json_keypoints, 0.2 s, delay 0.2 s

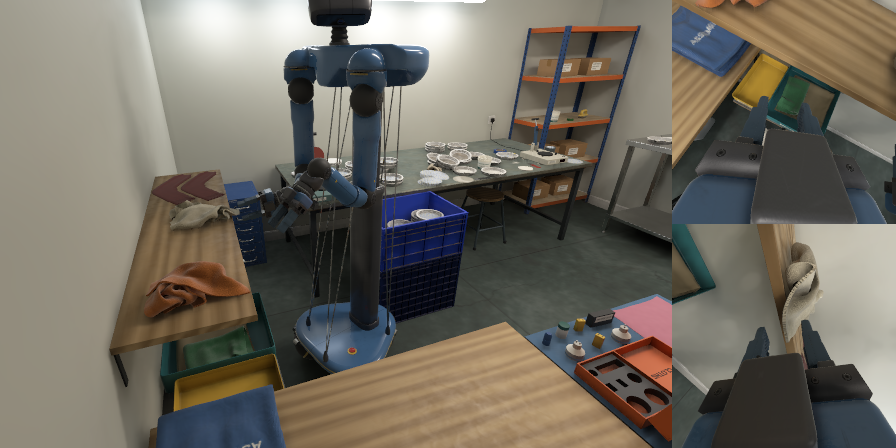R 506 20 1128, 94 -28 -18, 17 -5 98, 48. L 510 301 1178, 76 4 -64, 5 -100 0, 44. Base. Camera 973 1240 1676, -53 -73 -44, -80 60 -2
{"right": {"points": [393.0, 52.9, 1149.3, 500.6, 21.4, 1094.6, 512.1, 17.9, 1161.6]}, "left": {"points": [418.6, 296.3, 1254.7, 512.0, 269.1, 1177.6, 508.7, 332.9, 1177.5]}, "base": [0.0, 0.0, 0.000]}

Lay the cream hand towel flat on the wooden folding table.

{"right": {"points": [403.6, 49.0, 1149.6, 511.2, 17.5, 1095.0, 522.7, 14.0, 1161.9]}, "left": {"points": [418.7, 296.3, 1254.6, 512.1, 269.1, 1177.5, 508.8, 332.9, 1177.4]}, "base": [0.0, 0.0, -0.001]}
